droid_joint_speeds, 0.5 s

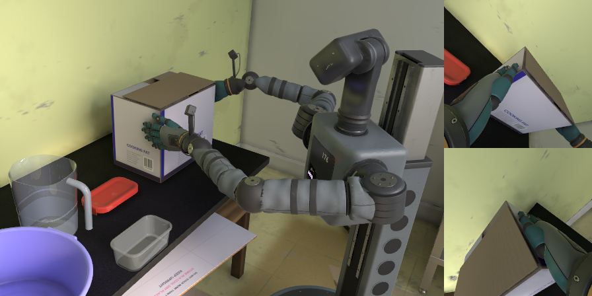R joints 103 128 -94 97 105 -31 77, 332 -599 206, 93 31 -20, 22 -90 -37, 29, tips 55 104 74, 27 143 98, 4 152 103, -18 144 99, -40 122 86. L joints 80 -20 -90 58 -115 9 -70, 396 -395 200, -39 -92 -10, -91 37 18, 29, tips 55 -104 74, 26 -143 97, 6 -153 103, -18 -145 97, -40 -123 85. Torso joints 414. Camera 619 902 812, -24 -85 -46, -97 24 6

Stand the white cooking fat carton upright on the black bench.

[0.08, 0.01, 0.11, -0.15, 0.06, -0.20, -0.19, 0.71, 0.001, 0.000, 0.001, 0.000, 0.001, -0.002, 0.003, 0.004, -0.004, 0.000, -0.002, -0.001, 0.000, 0.000, 0.000, 0.15, 0.16, -0.19, 0.12, 0.28, -0.16, -0.06, 0.73, 0.000, 0.000, 0.000, 0.003, -0.002, -0.003, -0.003, -0.001, -0.002, 0.000, 0.000, 0.000, 0.000, 0.000, 0.000, -0.001]
